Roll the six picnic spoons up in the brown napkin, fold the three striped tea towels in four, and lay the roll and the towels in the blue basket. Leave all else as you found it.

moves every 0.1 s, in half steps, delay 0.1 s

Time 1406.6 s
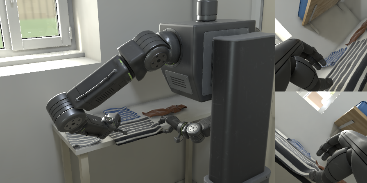C517 R529646586450561562462420547031t512518604i518561605m503561605r489562602l477564592e625601555 L476632563509579561487562423025t513480605i518442605m503442605r490441602l477440592e447575458

R475494482506496503500 L517458558474528508500t500501500i500499500m500499500r500499500
R476494484504496504500t500497500i500503500m500503500r500503500l500503500 L515460560474528508500i500499500
R476494484504498504500 L511462558473528509500t500502500i500499500m500498500r500498500l500499500
R475494482505498506500t500497500i500503500m500503500r500503500l500503500 L508462558473526509500i500499500m500499500
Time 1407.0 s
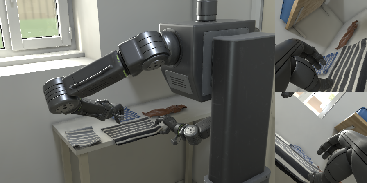C517 R524645583448557563463418544038t512514604i518565605m503565605r489565602l477567592e622602553 L479626573515587547471549418027t512480604i518441605m503441606r490440603l476438592e440564473

R475494482505498506500 L507464560474526511500m500499500
R474494484t501497500i500502500m500503500r500502500l500502500 L510470563476526512500
R473492487504498504500i500502500r500502500l500502500 L511476564476528515500
R472492488506498503500 L515482566477528516500
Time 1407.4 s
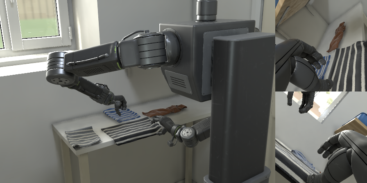C517 R520644581445554564465416541044t512511604i518567605m503568605r489568602l476570592e618604551 L480621583516594531456535417030t512482604i518440605m503440606r490439603l476438592e439547493

R473490489507498504500t500498500i500502500m500502500r500502500l500502500 L517488567480528516500
R471490489 L519492567480528516500
R471490489504498504500t500498500i500502500r500502500e470502503 L519494567480528516500
R471490489504498504500 L519496567481528518500
